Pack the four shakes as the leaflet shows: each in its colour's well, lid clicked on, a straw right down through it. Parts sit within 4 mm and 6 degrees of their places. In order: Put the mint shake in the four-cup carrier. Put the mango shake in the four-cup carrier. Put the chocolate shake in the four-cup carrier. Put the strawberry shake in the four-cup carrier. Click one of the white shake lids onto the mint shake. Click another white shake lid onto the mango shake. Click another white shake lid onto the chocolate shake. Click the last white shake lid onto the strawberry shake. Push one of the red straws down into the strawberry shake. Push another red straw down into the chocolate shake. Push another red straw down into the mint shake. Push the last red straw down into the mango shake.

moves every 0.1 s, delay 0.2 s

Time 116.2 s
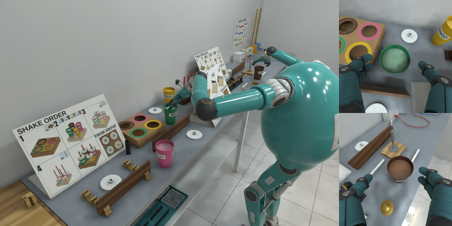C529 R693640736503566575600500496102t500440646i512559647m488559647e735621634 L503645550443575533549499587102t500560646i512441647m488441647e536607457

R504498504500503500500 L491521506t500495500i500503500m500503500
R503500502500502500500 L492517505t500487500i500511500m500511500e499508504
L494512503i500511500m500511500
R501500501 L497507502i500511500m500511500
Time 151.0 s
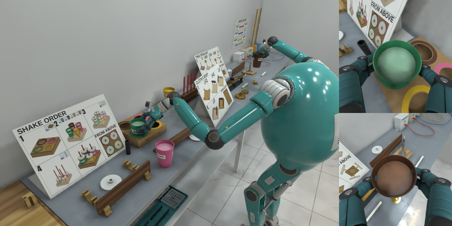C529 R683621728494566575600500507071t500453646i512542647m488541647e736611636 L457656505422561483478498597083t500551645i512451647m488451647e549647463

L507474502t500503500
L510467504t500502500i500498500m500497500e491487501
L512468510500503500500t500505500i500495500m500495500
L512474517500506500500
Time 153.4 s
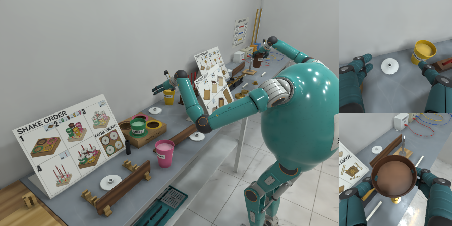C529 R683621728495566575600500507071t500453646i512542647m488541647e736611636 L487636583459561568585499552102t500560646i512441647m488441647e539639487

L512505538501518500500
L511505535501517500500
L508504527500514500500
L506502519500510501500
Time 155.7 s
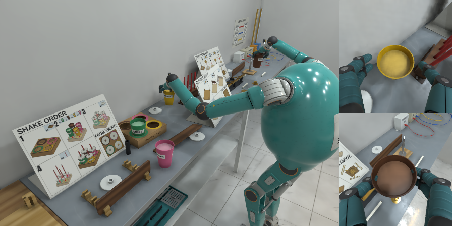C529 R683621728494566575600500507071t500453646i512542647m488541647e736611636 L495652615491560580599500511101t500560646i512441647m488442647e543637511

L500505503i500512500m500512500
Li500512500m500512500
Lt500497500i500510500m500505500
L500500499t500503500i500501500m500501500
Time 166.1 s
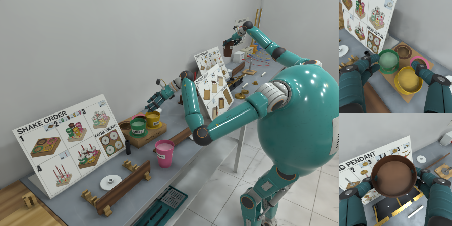C529 R612594713467566567589499545071t500453646i512542647m488541647e679595633 L469628510421561497496499600069t500544646i512458647m488458647e532638453

B496530508
B495532508
B495533509
B495535510
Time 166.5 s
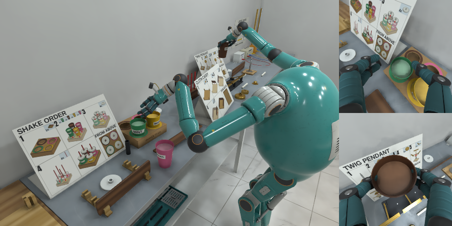C529 R599594703465566567588499547071t500453646i512542647m488541647e667595623 L461628496421561495494499600069t500544646i512458647m488458647e525638440

B495536510
B494537510
B494539511
B494539511
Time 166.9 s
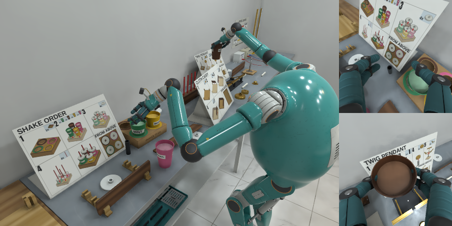C529 R583594689464566566587499549071t500453646i512542647m488541647e654595612 L451628478421561493491499600069t500544646i512458647m488458647e517638424

B494540511
B494540511
B494540511
B494540511
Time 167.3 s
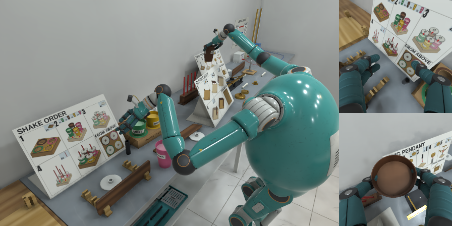C529 R566594673461566564585499552071t500453646i512542647m488541647e639595598 L441628458421561491487499599069t500544646i512458647m488458647e509638406

B494541511
B494540511
B494540511
B495539511
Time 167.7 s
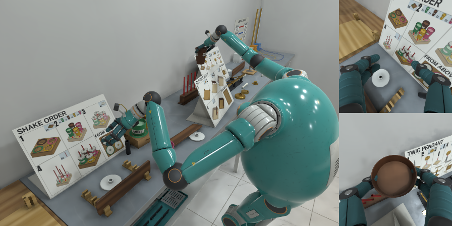C529 R549594657459566563583499555071t500453646i512542647m488541647e625595584 L432628438422561488484499599069t500544646i512458647m488458647e501638388

B495538510
B494537510
B494536510
B495535510
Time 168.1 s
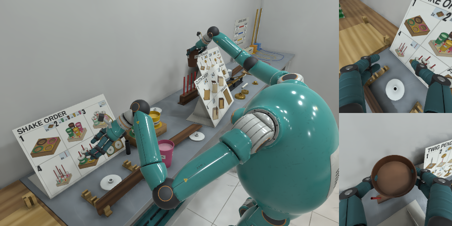C529 R533594641457566562582499558071t500453646i512542647m488541647e611595570 L423628418422561485481499598069t500544646i512458647m488458647e494638370

B495533509
B495532509
B496530508
B496529508
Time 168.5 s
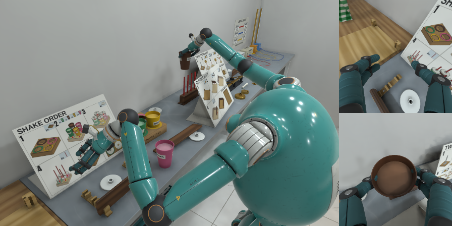C529 R520594625456566560580499560071t500453646i512542647m488541647e600595558 L416628399423561483478499598069t500544646i512458647m488458647e488638354

B496527507
B497524507
B497522506
B497520506
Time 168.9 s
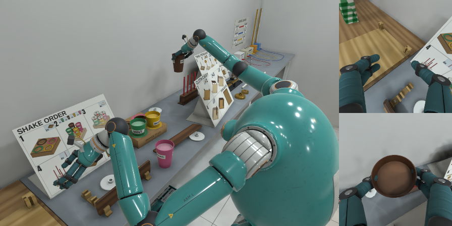C529 R509594613454566559579499562071t500453646i512542647m488541647e591595548 L411628384423561481476499597069t500544646i512458647m488458647e484638342

B497518505
B498515504
B498513503
B499510503
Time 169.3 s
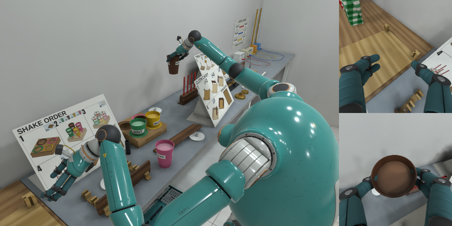C529 R502594604453566559578499563071t500453646i512542647m488541647e586595541 L407628374423561480474499597069t500544646i512458647m488458647e481638333

B499508502
B499505501
hold
hold
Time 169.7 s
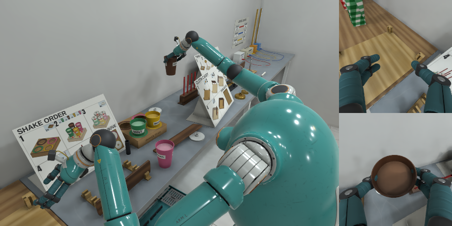C529 R499594600453566558577499564071t500453646i512542647m488541647e583595537 L406628369423561480474499596069t500544646i512458647m488458647e480638329

hold
hold
hold
hold
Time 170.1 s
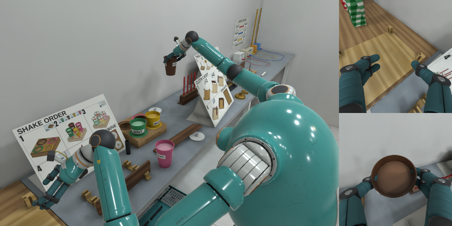C529 R499594600453566558577499564071t500453646i512542647m488541647e583595537 L406628369423561480474499596069t500544646i512458647m488458647e480638329

hold
R498502497500499500500
R495505494500498500500
R489510489500495500500
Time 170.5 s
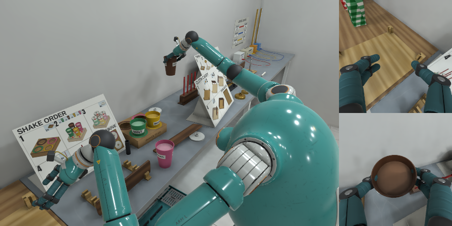C529 R499594600453566558577499564071t500453646i512542647m488541647e583595537 L406628369423561480474499596069t500544646i512458647m488458647e480638329

R484515484500493500500
R478522479500491500500
R474526475500489500500
R472528472500488500500
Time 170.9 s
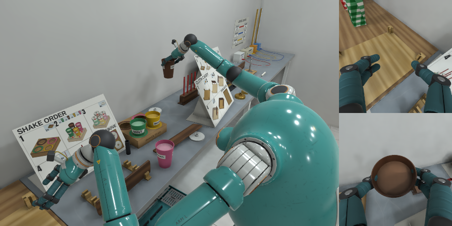C529 R493600594448566554572499570071t500453646i512542647m488541646e583600537 L406628369423561480474499596069t500544646i512458647m488458647e480638329

R471529471499487500500
R471530471499487500500
R471530471500487501500e489520493
R471530471500487500500e488520491
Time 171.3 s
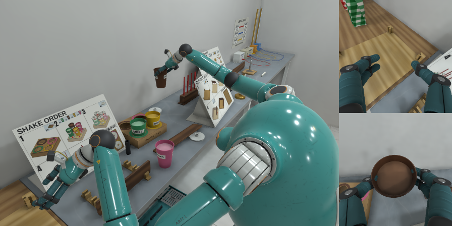C529 R481612582440567544558499582071t500453646i512542647m488541647e580607535 L406628369423561480474499596069t500544646i512458647m488458647e480638329

R472529472500487500500
R474525475500489500500
R478522478500491500500
R483516483500493501500
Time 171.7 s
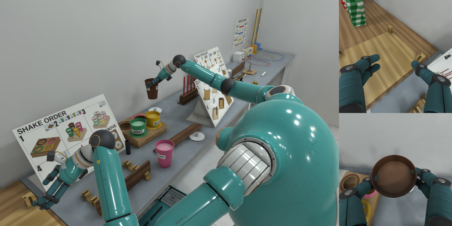C529 R468625569432567531541499591071t500453646i512542647m488541646e574615531 L406628369423561480474499596069t500544646i512458647m488458647e480638329

R488512488499494500500
R493507492499496500500
R495504494500498500500
R497503496
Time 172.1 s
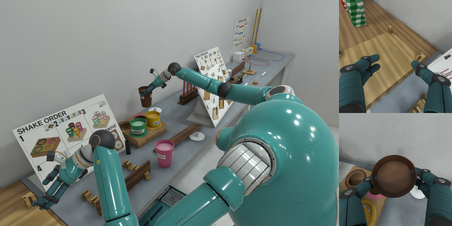C529 R461632562429567524532500595071t500453646i512542647m488541646e571617529 L406628369423561480474499596069t500544646i512458647m488458647e480638329

R498501498500499500500
hold
R500500499
hold
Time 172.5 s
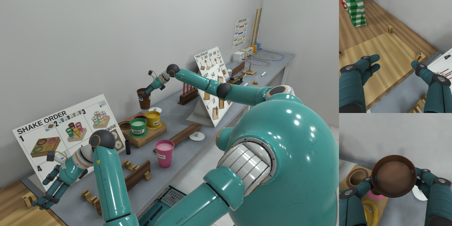C529 R460634561429567523530500595071t500453646i512542647m488541646e570617529 L406628369423561480474499596069t500544646i512458647m488458647e480638329

hold
hold
R498499496
R494499491
R489499482
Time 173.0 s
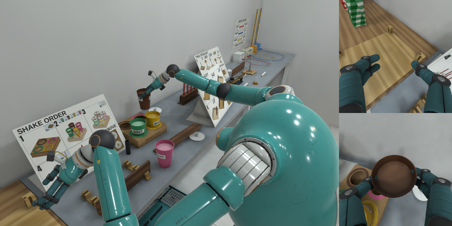C529 R460634560429567523530500595071t500453646i512542647m488541646e570617528 L406628369423561480474499596069t500544646i512458647m488458647e480638329

R484498475501500501500
R480498468
R477499464e481502485
R476499462e478502482
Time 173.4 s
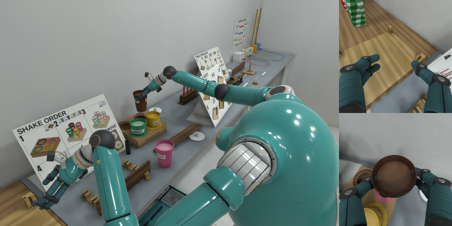C529 R453634550429566523530499595071t500453646i512542647m488541646e566618525 L406628369423561480474499596069t500544646i512458647m488458647e480638329

R476499462
R477499463
R478500464500499501500
R481501470
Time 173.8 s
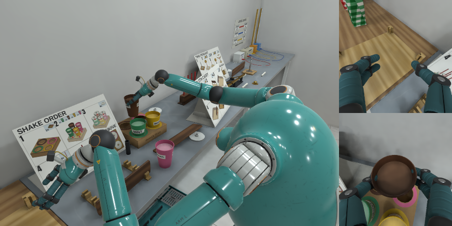C529 R443634534429566523530499595071t500453646i512542647m488541646e556617517 L406628369423561479474499596069t500544646i512458647m488458647e480638329

R485506476
R490511484
R494518491
R498522496
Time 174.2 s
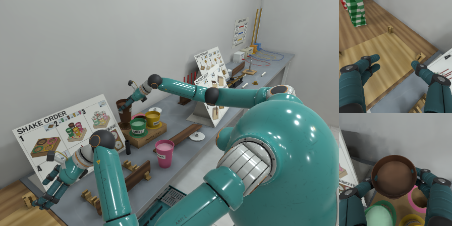C529 R436636523428566522529500596071t500453646i512542647m488541646e551617511 L406628369423561480474499596069t500544646i512458647m488458647e480638329

R500524499
R501524500
R501522500
R500518500
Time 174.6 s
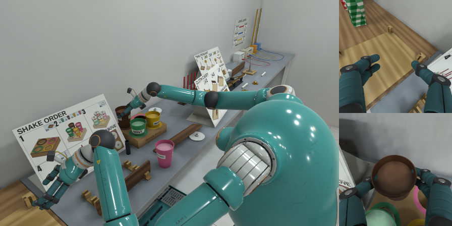C529 R436647522428566522530500596071t500453646i512542647m488541646e551622510 L406628369423561480474499596069t500544646i512458647m488458647e480638329

R500513499
R500510499
R500507498e500506496
R499503498500500500500e499505496
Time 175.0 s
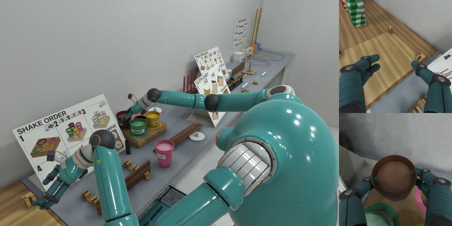C529 R436653523428566523530500595071t500453646i512542647m488541646e552625509 L406628369423561480474499596069t500544646i512458647m488458647e480638329

Re499502498
hold
hold
R500501500t500517499i500487498m500487498
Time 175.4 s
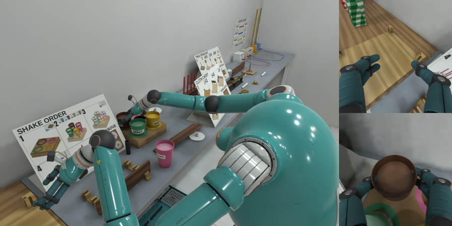C529 R436654522428565523530499596071t500453646i512542647m488541646e552626508 L406628369423561480474499596069t500544646i512458647m488458647e480638329

Rt500506500i500495500m500496500
Rt500499500i500501500m500501500
Rt500498500i500502500m500502500
Rt500497500i500503500m500502500
Rt500496500i500503500m500503500
Rt500498500
Rt500501500
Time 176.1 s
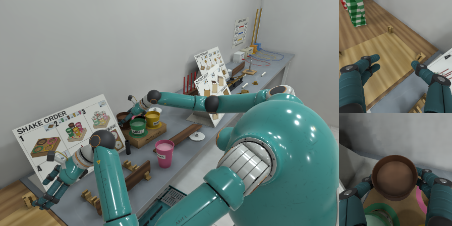C529 R436654522428566523530500596077t500450646i512546647m488544646e552626508 L406628369423561480474499596069t500544646i512458647m488458647e480638329

Rt500501500i500502500m500504500
R500500500
R500499500t500498500i500504500m500505500
R502493499t500495500i500506500m500507500
R504485499t500495500
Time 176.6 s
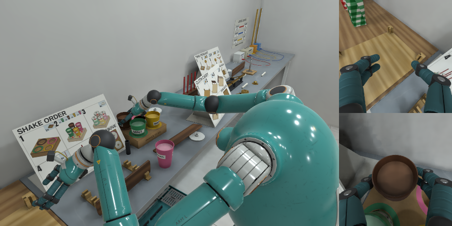C529 R436654522428566523530500595081t500450646i512548647m488549646e552626508 L406628369423561480474499596069t500544646i512458647m488458647e480638329

R507474498
R511466495t500498500i500502500
R516467489500497499500t500495500i500506500m500505500
R522473483500494499500i500505500
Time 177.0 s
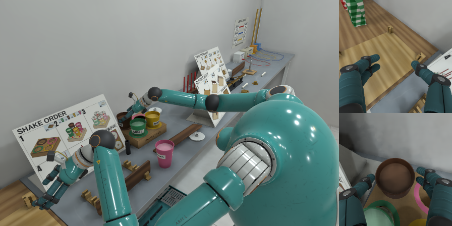C529 R438646521428565523530499595092t500445646i512554647m488554647e554624512 L406628369423561480474499596069t500544646i512458647m488458647e480638329

R529482475500491498500
R534489467500487497500
R537493463500484497500e521511513
R538494462500484497500
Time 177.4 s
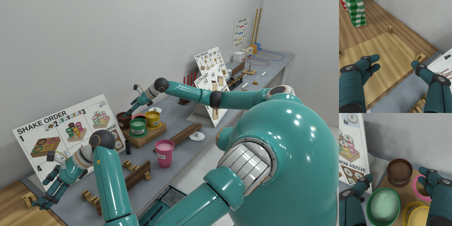C529 R449636512427567516520499598101t500441646i512558647m488559647e561624519 L406628369423561480474499596069t500544646i512458647m488458647e480638329

R538497461500484497500
R538499461499484497500
R538502462499484496500
R538504461500483496500e513508505
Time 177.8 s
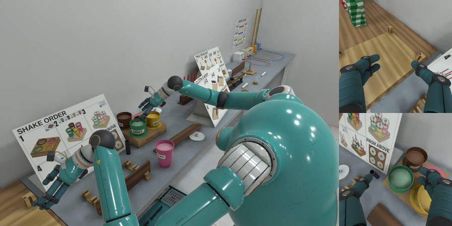C529 R465634496428569499497497600101t500440646i512559647m488559647e569628524 L406628369423561480474499596069t500544646i512458647m488458647e480638329

R537507461500483496500
R537509462499484496500
R536510463499484497500
R534512465499485497500
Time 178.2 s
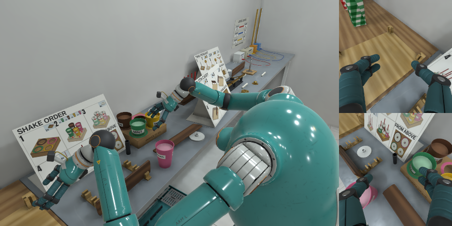C529 R482636479433573483473498596101t500440646i512559647m488559647e575631526 L406628369423561480474499596069t500544646i512458647m488458647e480638329

R528510471500488497500
R520507479500491498500e503507498
R513504486500494499500e502506497
R508502491499496499500
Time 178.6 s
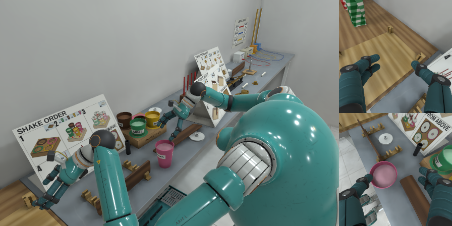C529 R496640465441575471455499589101t500440646i512559647m488559647e578634526 L406628369423561480474499596069t500544646i512458647m488458647e480638329

R505501495
R503502497500498499500
hold
R500500499
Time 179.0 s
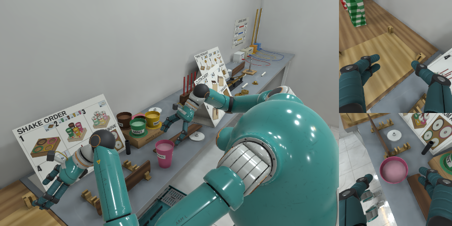C529 R499641462443575467450500587101t500440646i512559647m488559647e579635526 L406628369423561480474499596069t500544646i512458647m488458647e480638329

hold
hold
hold
R498504498
R496509496
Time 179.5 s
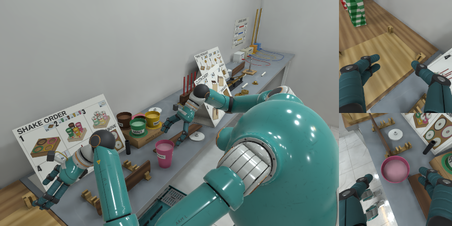C529 R500641461444576467449500586101t500440646i512559647m488559647e579635526 L406628369423561480474499596069t500544646i512458647m488458647e480638329

R493515494
R491518494
R490521494
R491521495t500505500i500496500m500496500
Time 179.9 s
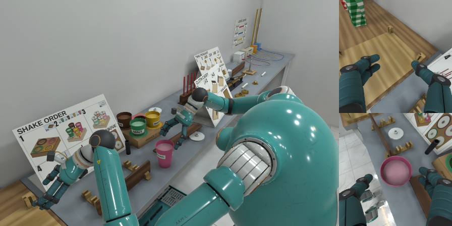C529 R497647459444576467449500586101t500440646i512559647m488559647e578638524 L406628369423561480474499596069t500544646i512458647m488458647e480638329

R493517496t500513500i500489500m500488500
R494511497i500488500m500488500
R497506498i500489500m500488500
Rt500504500i500488500m500488500
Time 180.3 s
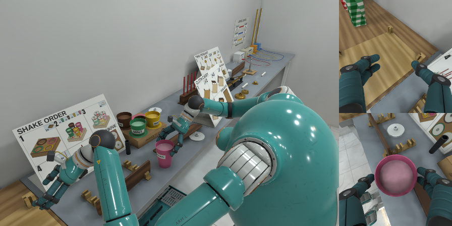C529 R493654457444576467449500586082t500451646i512550647m488550647e578642521 L406628369423561480474499596069t500544646i512458647m488458647e480638329

Rt500503500i500500499m500495500
Rt500495500i500500499m500499500
Rt500503500i500495500m500496500
Rt500511500i500487500m500488499
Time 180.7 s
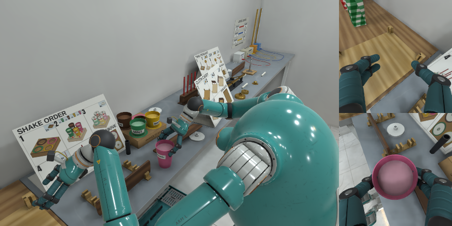C529 R493655457443576467449500586076t500451646i512546646m488544647e578642521 L406628369423561480474499596069t500544646i512458647m488458647e480638329

Rt500518498i500484499m500484498
R500498500
R500493500t500521498i500482498m500481498
R499484500t500520498i500481498
R499474502499500501500
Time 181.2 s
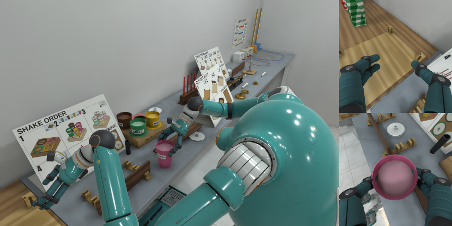C529 R493654457444576467449500586071t500453646i512543646m488541646e577641521 L406628369423561480474499596069t500544646i512458647m488458647e480638329

R499470505499501501500
R497472510500504500500e491487503
R495478515500508500500
R492484519500513500500
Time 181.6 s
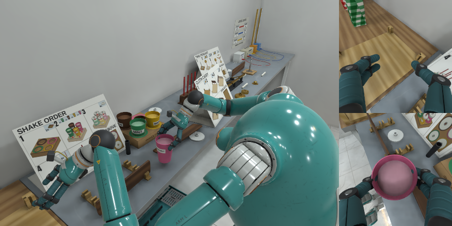C529 R493644459443575467451500587071t500453646i512542647m488541647e574636523 L406628369423561480474499596069t500544646i512458647m488458647e480638329

R491488523500516500500
R490492525500518500500
R489494527500519500500
R489495527500520500500
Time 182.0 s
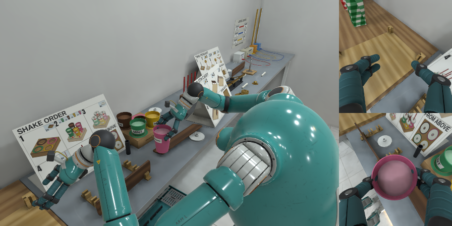C529 R489637468437575479469501595071t500453646i512542647m488541647e572632524 L406628369423561480474499596069t500544646i512458647m488458647e480638329

R489494527501520500500
R489494527501519500500
R490494526500518500500
R491495524500518500500
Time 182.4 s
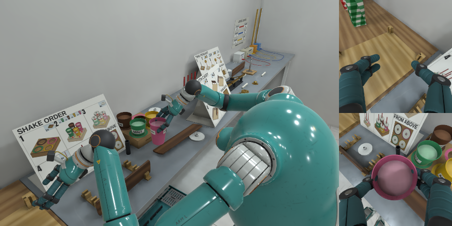C529 R484635480434575498498500600071t500453646i512542647m488541647e570629524 L406628369423561480474499596069t500544646i512458647m488458647e480638329

R492495521500516500500e492497496
R493496516501512500500
R495497512501508500500
R497498508500505500500e499493502
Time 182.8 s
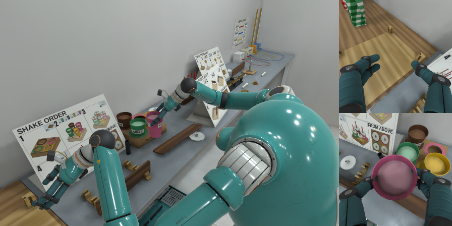C529 R480634490436576514522501598071t500453646i512542647m488541647e567628522 L406628369423561480474499596069t500544646i512458647m488458647e480638329

R498499505500504500500e500492504
R499498503e501491504
R500499501500501500500e501493504
R500498501
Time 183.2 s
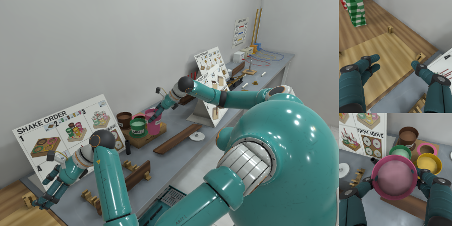C529 R478633493437576519530500596071t500453646i512542647m488541647e566624523 L406628369423561480474499596069t500544646i512458647m488458647e480638329

hold
hold
hold
hold
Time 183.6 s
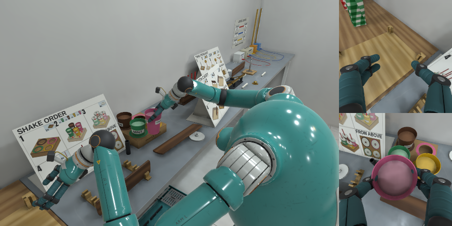C529 R478633494438576519530500595071t500453646i512542647m488541647e567623524 L406628369423561480474499596069t500544646i512458647m488458647e480638329

R500495500
R500489501
R499479503
R497471506500501500500
R494469513
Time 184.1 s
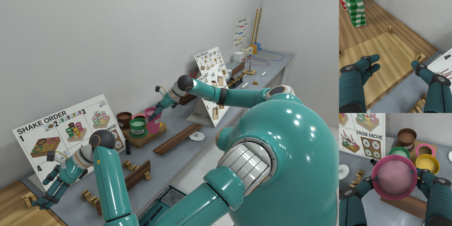C529 R478630494438576519530500595071t500453646i512542647m488541647e566621524 L406628369423561480474499596069t500544646i512458647m488458647e480638329

R490473520
R486479529
R482485537
R480492543500500500500
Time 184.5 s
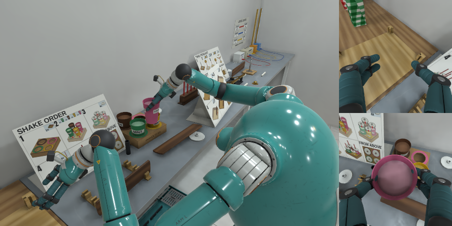C529 R475618501438576520531500595071t500453646i512542647m488541647e564612525 L406628369423561480474499596069t500544646i512458647m488458647e480638329

R478497546e498493500
R477499549e495493498
R476499548e493490496
R478499545501500500500e490487494
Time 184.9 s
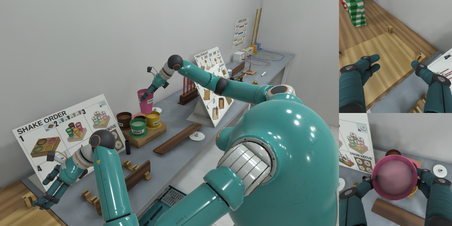C529 R465616520438576519531501595071t500453646i512542647m488541647e563608526 L406628369423561480474499596069t500544646i512458647m488458647e480638329

R480501540
R485506532
R489512523
R493521514
